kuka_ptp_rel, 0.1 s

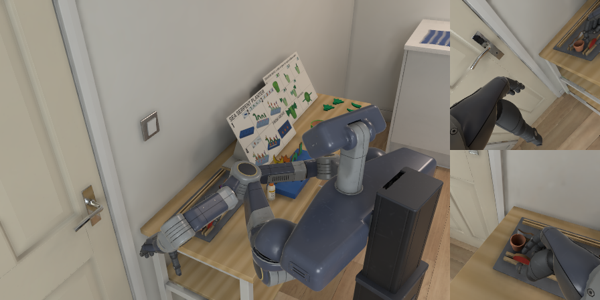R joints 27 66 -85 83 58 -47 52, 555 38 804, -13 45 -88, 96 26 0, 11, tips 15 28 125, 15 65 125, 6 44 74, -10 41 66, -21 39 59. L joints -26 98 76 122 -66 -101 -91, 398 340 950, 0 0 -100, -100 0 0, 96, tips 15 12 123, 21 -106 124, 4 -106 125, -13 -107 122, -28 -104 102. Torso joints 468. Base. Camera -373 765 1891, 63 -55 -55, -69 -72 -5

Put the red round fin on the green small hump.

R: PTP_REL {A1 -0.06, A2 0.02, A3 0.02, A4 -0.06, A5 0.02, A6 0.00, A7 0.00}
R: GRIP(10.1)
R: SET_thumb({thumb_x -0.2, thumb_y 2.0, thumb_z -0.4})
R: SET_index({index_x 0.6, index_y -2.2, index_z 0.0})
